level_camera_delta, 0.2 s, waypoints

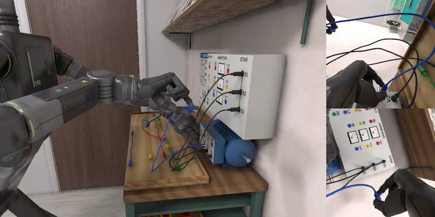R 63 142 500, 78 58 -25, 60 -58 55, 2, tips 16 34 124, 16 57 126, 7 45 63, -10 43 56, -22 42 51. L 115 319 651, 67 74 -11, -12 25 96, 1, tips 12 -35 124, 16 -56 126, 7 -45 63, -10 -43 56, -22 -41 51. Base. Camera 418, 0 28 96, 100 1 0

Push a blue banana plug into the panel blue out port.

R499500500500500500498t502511497i502489496m500500500r500499501l500500500 L518501502500500500499t502493498i501506498m500500501r500500501l501500501 B500500500
